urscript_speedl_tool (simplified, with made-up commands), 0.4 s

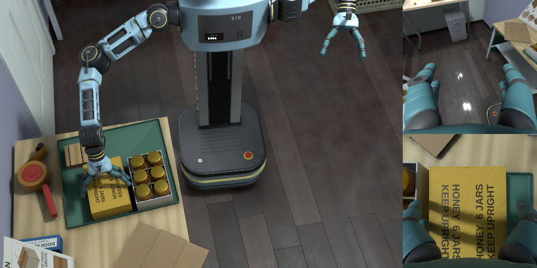R -391 1704 891, 11 90 -42, -96 0 -27, 112, tips 19 -84 120, 19 83 120, -19 84 120, -19 -84 120. L 434 1363 1208, -10 57 -81, -99 4 16, 112, tips 19 66 131, 19 -66 131, -19 -66 131, -19 66 131. Base. Camera 2547, -2 84 55, 100 3 0

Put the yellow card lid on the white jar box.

right: speedl(in_tool([-0.002, -0.008, 0.002, 0.00, 0.00, 0.00]), a=5)
right: rq_move(0)
right: set_thumb([0.000, 0.018, 0.015])
right: set_index([0.000, -0.020, 0.015])
right: set_middle([0.000, -0.010, 0.007])
right: set_ring([0.000, 0.001, 0.003])
left: speedl(in_tool([0.000, 0.000, 0.000, 0.00, 0.00, 0.00]), a=5)
left: rq_move(0)
left: set_thumb([0.000, 0.000, 0.000])
left: set_index([0.000, 0.000, 0.000])
left: set_middle([0.000, 0.000, 0.000])
left: set_ring([0.000, 0.000, 0.000])
set_base([0.000, 0.000, 0.000])
